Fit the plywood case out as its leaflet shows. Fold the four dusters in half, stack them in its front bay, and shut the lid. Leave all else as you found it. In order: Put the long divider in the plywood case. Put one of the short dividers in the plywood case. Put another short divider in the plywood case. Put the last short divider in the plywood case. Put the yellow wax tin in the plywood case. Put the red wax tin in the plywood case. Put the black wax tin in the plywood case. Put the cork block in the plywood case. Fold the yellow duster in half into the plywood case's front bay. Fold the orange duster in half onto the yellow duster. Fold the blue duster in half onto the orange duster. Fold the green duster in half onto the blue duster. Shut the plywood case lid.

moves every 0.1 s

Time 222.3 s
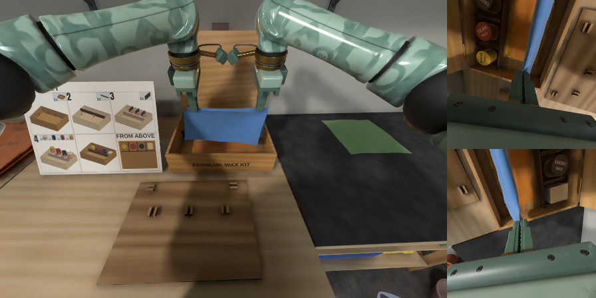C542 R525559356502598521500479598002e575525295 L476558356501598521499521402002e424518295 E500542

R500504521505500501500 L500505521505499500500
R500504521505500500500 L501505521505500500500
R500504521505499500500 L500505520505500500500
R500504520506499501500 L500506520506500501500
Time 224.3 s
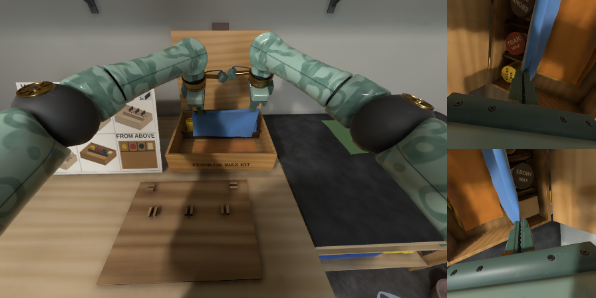C542 R525573381500592539500461592002e562537299 L476575381500592539500539408002e437532299 E500542

hold
hold
R500501497 L500501496
R500503493499500500500 L500503492
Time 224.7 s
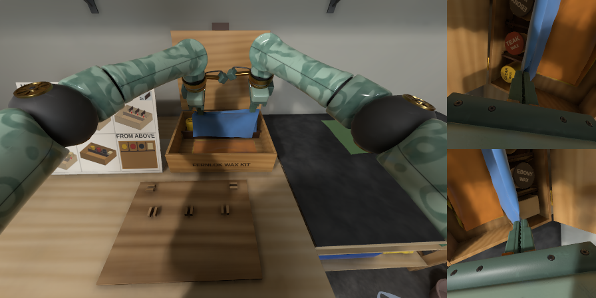C542 R525573380500592539500461592002e563537299 L476575380500592539500539408002e436533299 E500542

R499505489 L500505489499500499500
R499506486499500500500 L500506486
R500507485498500500500 L499507485498500500500
R500508485 L500507485498500500500e489498499
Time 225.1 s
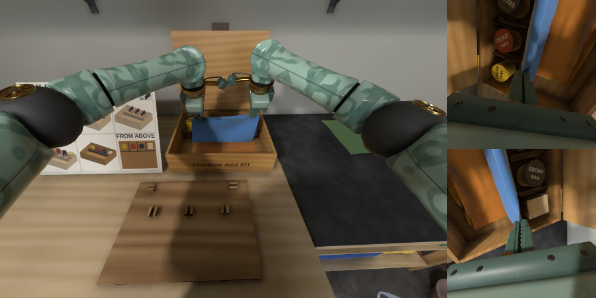C542 R525576375500593537500463593002e568539298 L476578374500593537500537407002e430533299 E500542

R500509485498500500500 L500508486498500500500
R500509486498500500500 L500508486498500500500
R499509486498500500500 L500508486498500500500
R500509486498500500500 L499508487498500500500
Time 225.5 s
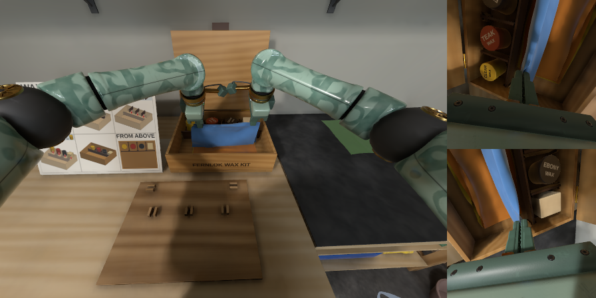C542 R524581369501594535500465594002e573541298 L476582368500594535501535406002e426533299 E500542

R500510487498500500500 L499509487498500500500
R500511488498500500500 L500509488498500500500
R500511488498500500500 L500509488
R500510488 L500510488499500500500
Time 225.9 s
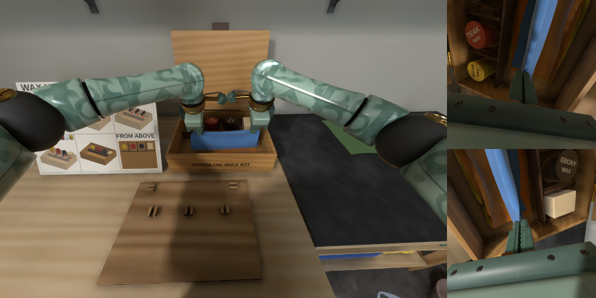C542 R524586364501595532500468595002e577544297 L476586363500594533501533406002e422534298 E500542

R500511488499500500500 L500510488498500500500
R500511488498500500500 L500509489498500500500
R500511489 L500509489
R500511489499500500500 L500510489499500500500
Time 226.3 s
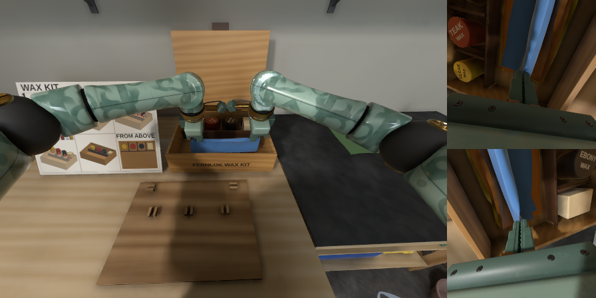C542 R524591359501595530500470595002e580546296 L476591359500595531501531405002e420536298 E500542

R500511489 L500510488
R500512489499500500500e506502498 L500510489499500500500
R499512489 L500510489
R500511489499500500500 L500510489499500500500
